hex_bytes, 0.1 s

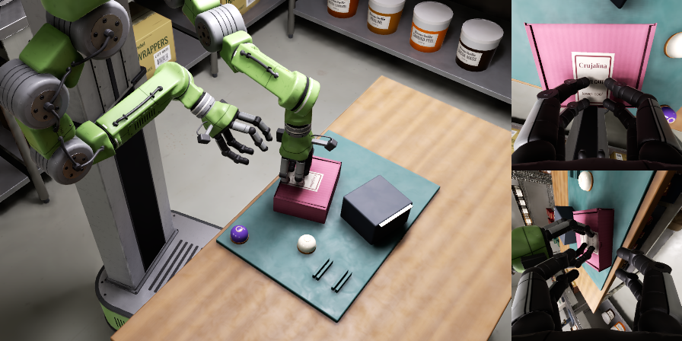R -6 984 983, 75 61 -25, -58 79 20, 59, tips 18 -38 147, 18 37 147, -18 38 147, -18 -38 147. L 94 1031 940, 3 100 -1, -34 0 -94, 20, tips 18 18 147, 18 -18 147, -18 -19 146, -18 18 147. Base. Camera 1972, 0 73 68, 100 0 0

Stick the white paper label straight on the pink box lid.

80080080080080080087E800800800800800800800800800800800800839780744800800800A6A80083B8008007C88018007C7800800834801800800800
